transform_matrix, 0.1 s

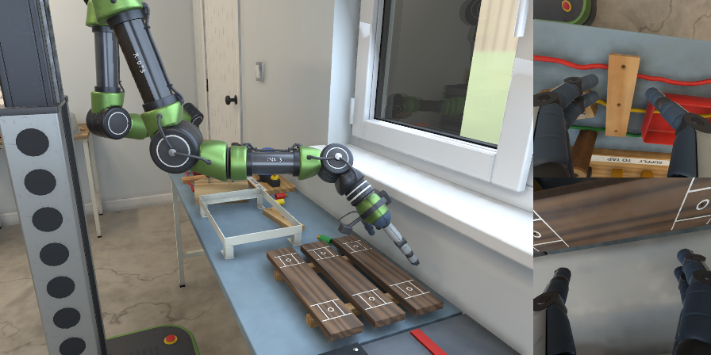R 622 -443 93, 58 1 -81, 5 100 5, 126, tips 0 -75 146, 12 74 147, -12 74 147. L 321 447 63, -1 -1 -100, 0 100 -1, 58, tips 0 38 146, 12 -37 147, -12 -37 147. Base. Camera 58 -1071 511, 35 88 -31, 93 -37 0
right matrix: -0.812 0.055 0.581 0.622 0.073 0.997 0.008 -0.443 -0.579 0.049 -0.814 0.093; gripper: 0.126; thumb: 0.000 -0.075 0.146; index: 0.012 0.074 0.147; middle: -0.012 0.074 0.147
left matrix: -1.000 -0.002 -0.011 0.321 -0.002 1.000 -0.010 0.447 0.011 -0.010 -1.000 0.063; gripper: 0.058; thumb: 0.000 0.038 0.146; index: 0.012 -0.037 0.147; middle: -0.012 -0.037 0.147
base: 0.000 0.000 0.000

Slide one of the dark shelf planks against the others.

right matrix: -0.817 0.064 0.573 0.633 0.081 0.997 0.005 -0.444 -0.571 0.051 -0.820 0.076
left matrix: -1.000 0.006 -0.002 0.326 0.006 1.000 -0.003 0.446 0.002 -0.003 -1.000 0.049
